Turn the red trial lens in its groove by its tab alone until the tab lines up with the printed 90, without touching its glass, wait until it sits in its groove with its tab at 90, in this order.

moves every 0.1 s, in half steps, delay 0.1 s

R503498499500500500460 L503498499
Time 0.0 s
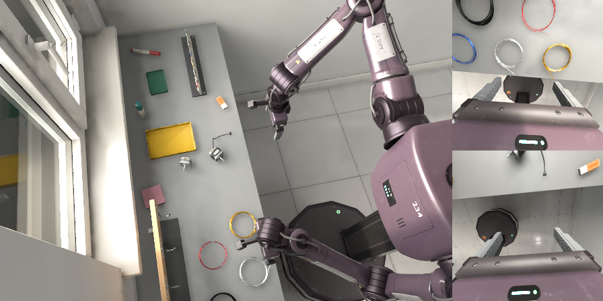C567 R548796400500600500480500598110e599681432 L537805293500600500480500598110e617777260

R501498498500500500460 L501498498
R498498499499500502460 L499494497501500503500
R484498502497500505500 L495490497
R465498505494500513460 L493486496499500504500
R443498510488500518460 L489482495498500506500
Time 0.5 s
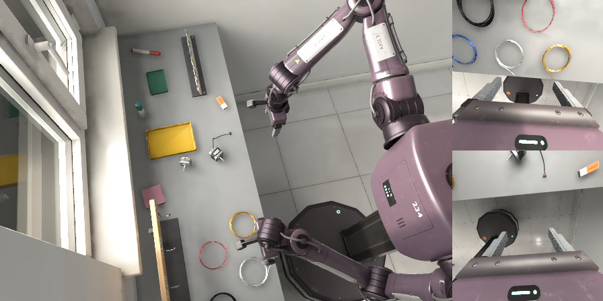C567 R546795400498600499480501598080e599682432 L536804293499600500480500598110e617777260

R421496514484500523460 L484478494500500507500
R410496519484500528467 L483476493499500509500
R407492524484500530500 L481474492499500509500
R407486534488498533500 L479472491501500510500
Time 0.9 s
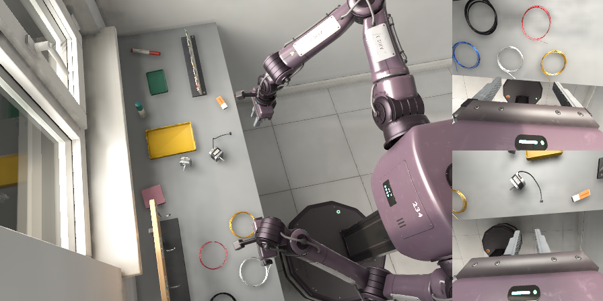C567 R529795403482598488479508597023e601684433 L533800292494600499480500598110e615776259

R410482541492496533500 L478468490499500512500
R414478549494496534500 L478468490499500512500
R418476551494498534500 L478470490499500512500
R423472557498498535500 L479470491498500511500
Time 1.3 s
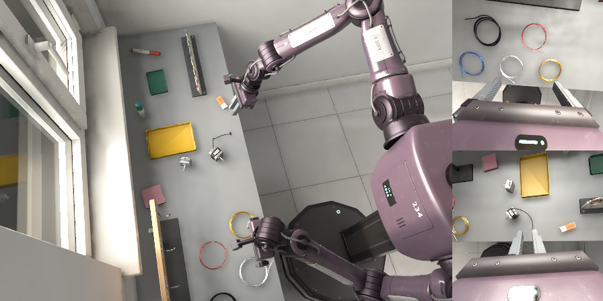C567 R509792413459589480474510596019e601688434 L527794290486599499480498598110e612775258

R430470561503496536500 L479470491499500509500
R437468566505494535500 L481472492501500510500
R443466568507496533500 L483474493501500510500
R455470556505496528500 L486478493499500509500
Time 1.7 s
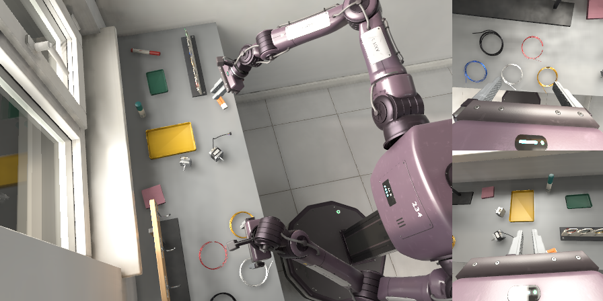C567 R494787425441578479470503595019e601693435 L523788289479598498480498598110e609774256

R466474544507498522500 L487480494498500506500
R481484528504500515500 L491486496499500504500
R492490512502500508500 L495490497
hold
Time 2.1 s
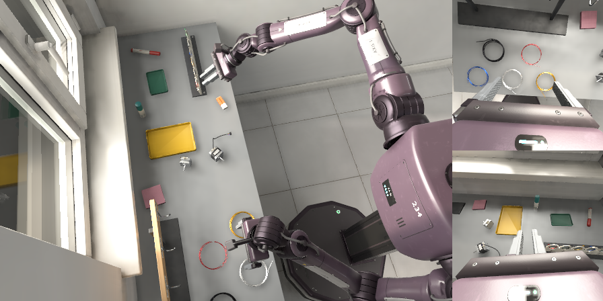C567 R484781437427565480468493594019e600697436 L519783288474596497480497598110e606773255

R503496499
hold
hold
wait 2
R505496496
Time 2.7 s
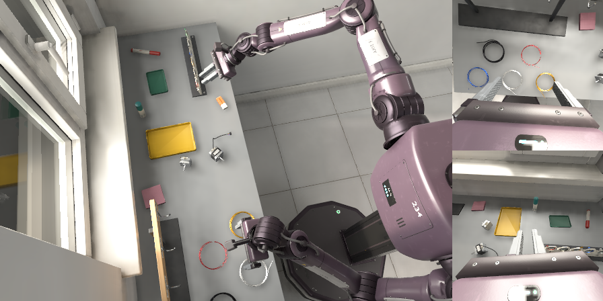C567 R483781438426565480468492594019e600697436 L518783288473596497480497598110e606772256

R508494496 L505498496
hold
hold
R504496498 L504498498
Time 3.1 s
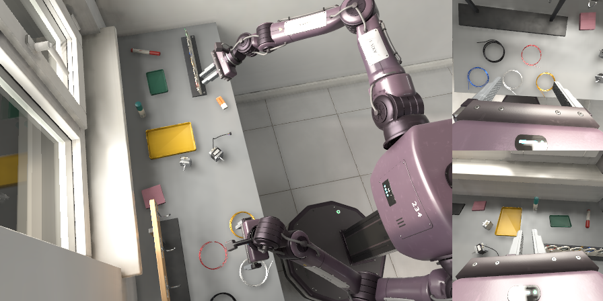C567 R484781438426565480468492594019e601696436 L519783287473596497480497598110e606773255

hold
hold
R504502498 L503504499
R504512498e496520499 L503514499e497514501
R504526498e496534499 L501528498e494530501
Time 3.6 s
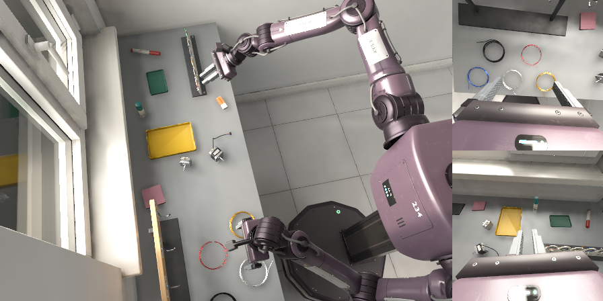C567 R484781437426565480468492594019e601696436 L519784287473596497480497598110e607773255

R504538498e497548501 L501538498e497540501
R501546498e497556501 L501546498e500542500
R503548499e497558501 L504550498e503542499
R506542499e497552501 L504544498e500540500
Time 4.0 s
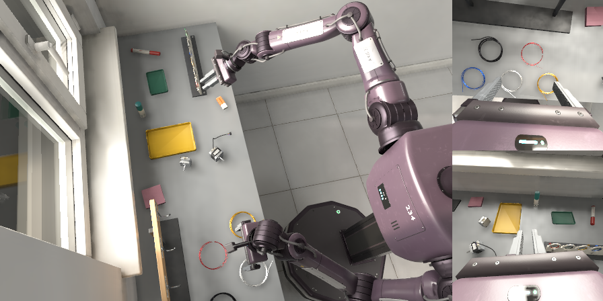C567 R484792437426565480468492594019e600705435 L519793287473596497480497598110e607781255

R504536498e497546501 L504538498e497538501
R504536498e497548501 L504536498e497538501
R504536498e499548502 L501538498e498538503
R504534498e500546500 L501536498e496538502
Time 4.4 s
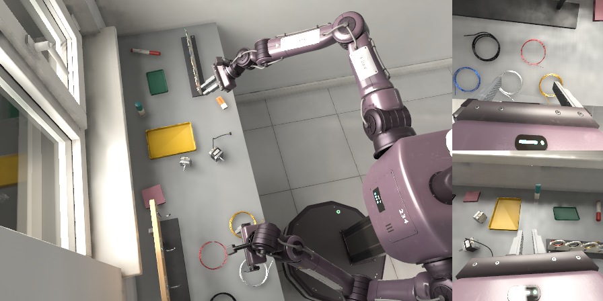C567 R484801437426565480468492594019e600714435 L519803287473596497480497598110e607790255

R504536498e497548501 L503538499e497540501
R504538498e497550501 L503540499e497540501
R504538498e497548501 L503538499e499540502
R503536499e497548501 L501536498e497538501
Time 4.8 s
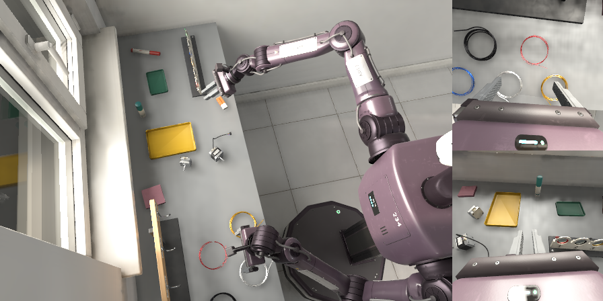C567 R484810437426565480468492594019e600723435 L519812287473596497480497598110e607799255

R503536499e497548501 L502538497e497538501
R504532498e500544500 L502534497e496538502
R504520498e500534500 L503522499e493534503
Le493516503
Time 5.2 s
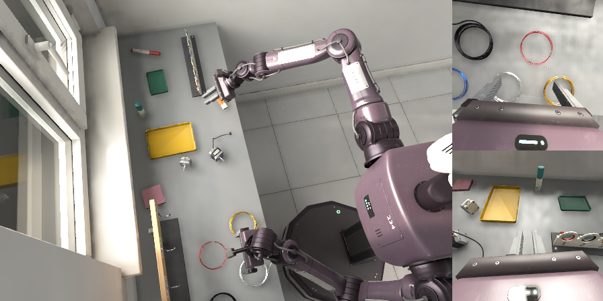C567 R484818437426565480468492594019e600732435 L519820287473596497480497598110e607808255

R504498498
hold
hold
hold
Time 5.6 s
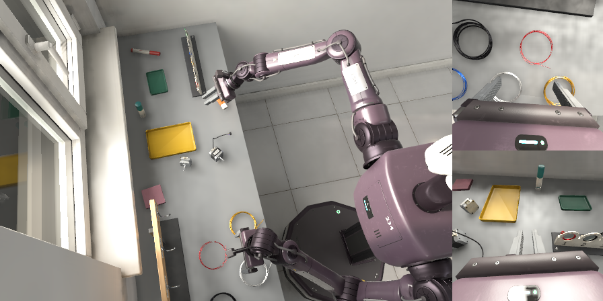C567 R484818437426565480468492594019e600733435 L519820287473596497480497598110e606810255

R503498499
R504498501502500501500
R502498504508498503500
R502498508513496506500
R500500514521494509500
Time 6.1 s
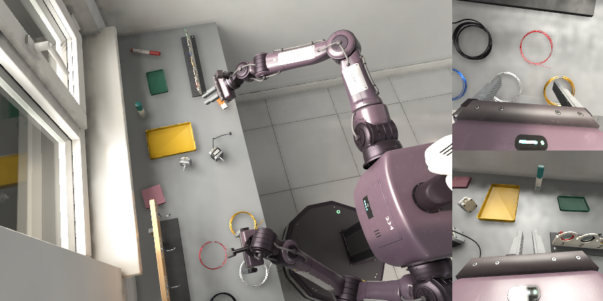C567 R484818438425564482467488594019e600733435 L519820287473596497480497598110e606810255

R499502519525492512500
R500500522527492513500
R499500523530494513500
R499500523530492513500
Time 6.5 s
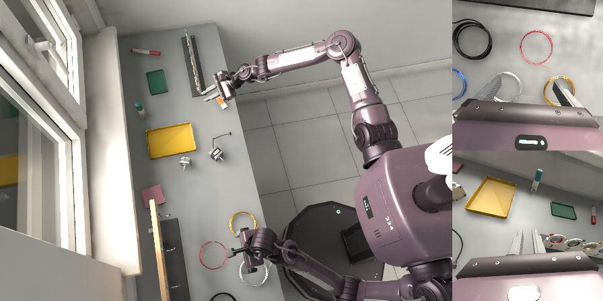C567 R483819443421560490464467587019e600733435 L519820287473596497480497598110e606810255

R500502522530492513500
R499500523530492513500
R500500522529492514500
R498498521529492514500
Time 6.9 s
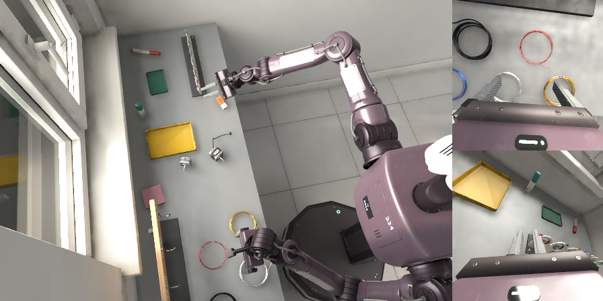C567 R482819448416555497463448577019e600734435 L519820287473596497480497598110e606810255

R498498521530492513500
R498500521530494513500
R495502518525494512500
R489502512519494511500
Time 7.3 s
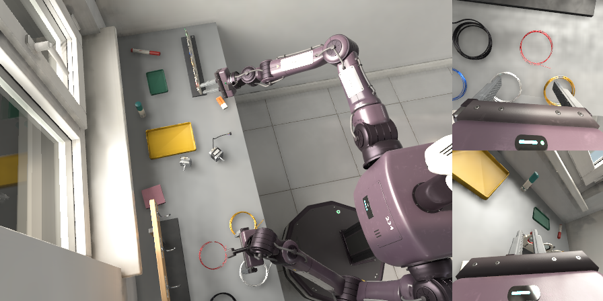C567 R481820453411545504465426558019e599738436 L519820287473596497480497598110e606810255

R484502509514496507500
R485506504
R487504501
hold
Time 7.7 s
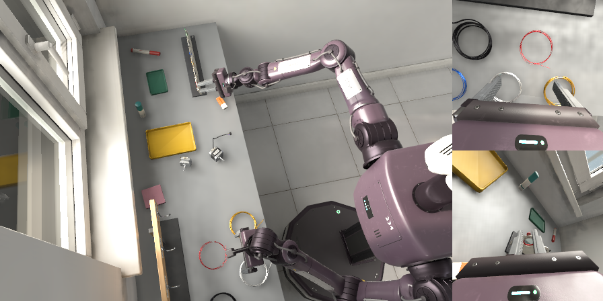C567 R477822455409541505467420551019e599745436 L519820287473596497480497598110e606810255

R501498498
R501496498
hold
hold
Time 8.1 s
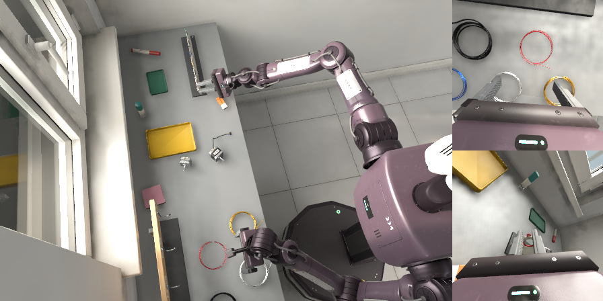C567 R476822455409541505467421551019e599747436 L519820287473596497480497598110e606810255

hold
R498498499502500501500
R493498500
R490500501
R489502498
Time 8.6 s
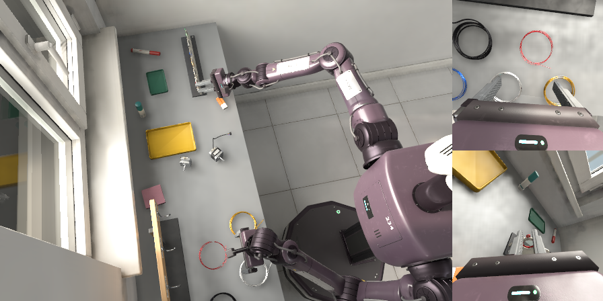C567 R475822456409541505467420550019e599749435 L519820287473596497480497598110e606810255

R494500498
R497498498
hold
R503498499
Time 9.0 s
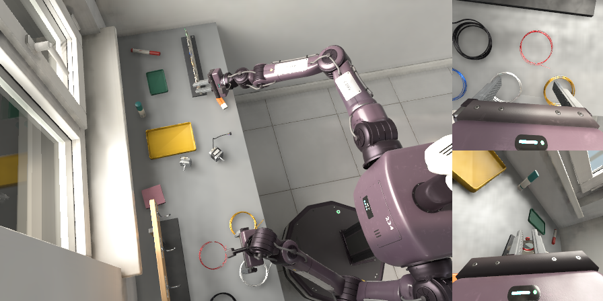C567 R473823456409541505467420550019e598752435 L519820287473596497480497598110e606810255

hold
hold
R504496501500500500495
R504498501
hold
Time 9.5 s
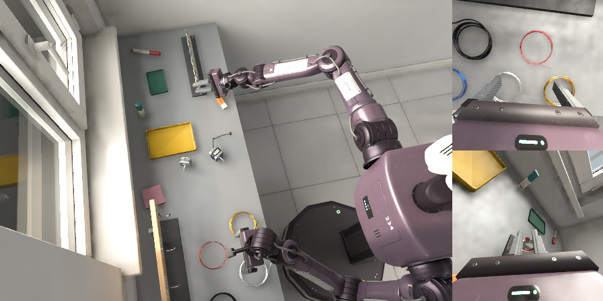C567 R473823456409541505467420550019e598752435 L519820287473596497480497598110e606810255

hold
R504496498499502502500
R504496498499502502496
R504496498500500500500
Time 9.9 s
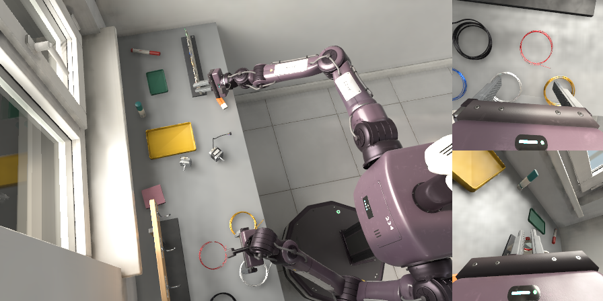C567 R473823456409540506468420551010e598752435 L519820287473596497480497598110e606810255

R503496499500500500497
R503496499500500500500
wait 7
R503496499
hold
hold
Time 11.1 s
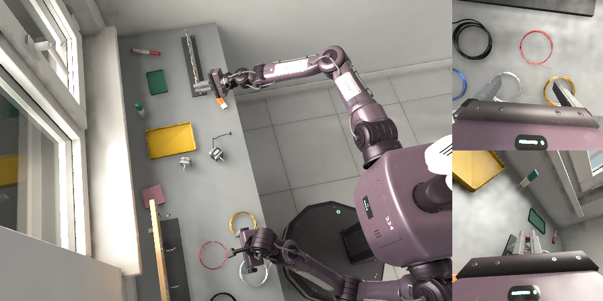C567 R473823456409541506468421551009e598752435 L519820287473596497480497598110e606810255

R502496501494502498500
R502494501488504497500
R501492503481506497500
R499490504472508496500
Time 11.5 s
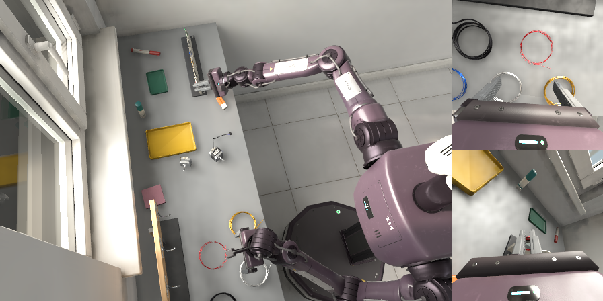C567 R473822456410543505467425557009e598752435 L519820287473596497480497598110e606810255

R501490506468508493500
R501490506471508493500
R501492506471508493500
R500492507468510493500
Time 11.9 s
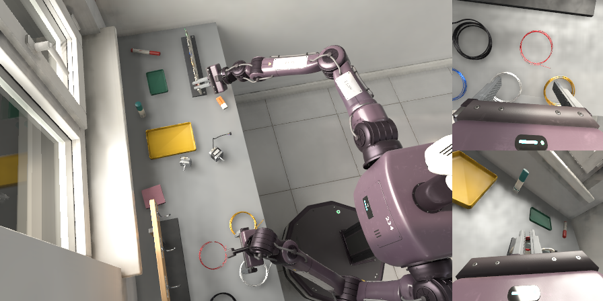C567 R472821458412547499468442575009e598751435 L519820287473596497480497598110e606810255

R500492507468510493500
R501492506471508493500
R501494506471508493500
R500494507470510494500
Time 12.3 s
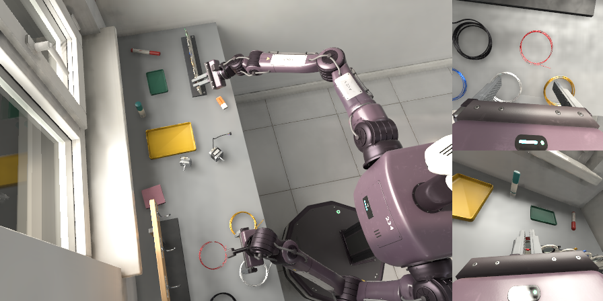C567 R471820460414551493471463588009e597754434 L519820287473596497480497598110e606810255

R503494507470510494500
R502494508471508493500
R501496506473508494500
R502496504477506494500
